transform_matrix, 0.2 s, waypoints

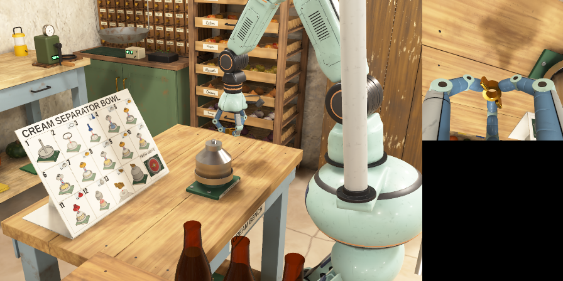R 369 -66 920, 0 -1 -100, 21 98 -1, 22, tips 0 -20 132, 17 9 132, -16 8 132. Base. Camera -255 1167 1480, 46 -80 -39, -87 -50 0
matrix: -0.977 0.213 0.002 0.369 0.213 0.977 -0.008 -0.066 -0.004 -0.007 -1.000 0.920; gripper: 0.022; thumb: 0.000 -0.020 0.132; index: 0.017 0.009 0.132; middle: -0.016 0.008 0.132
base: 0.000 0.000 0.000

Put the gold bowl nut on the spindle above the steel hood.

matrix: -0.973 0.230 -0.002 0.361 0.230 0.973 0.000 -0.019 0.002 0.000 -1.000 0.942; gripper: 0.007; thumb: 0.000 -0.011 0.127; index: 0.005 0.002 0.124; middle: -0.004 0.002 0.123
